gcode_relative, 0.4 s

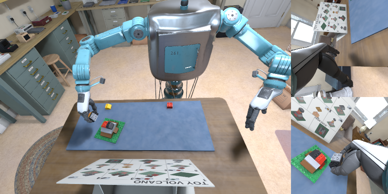R 478 -493 129, 1 6 -100, 98 -20 0, 28, tips 15 16 124, 15 73 125, 6 45 63. L 561 241 156, 28 20 -94, -57 82 0, 96, tips 15 12 123, 21 -106 124, 4 -106 125. Base. Camera 884 -182 685, -68 -6 -73, 1 100 -9

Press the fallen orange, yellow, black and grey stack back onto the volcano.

T1 G91 G1 X9.6 Y20.7 Z5.6 A20.6 B-4.2 C-3.6 S12.1
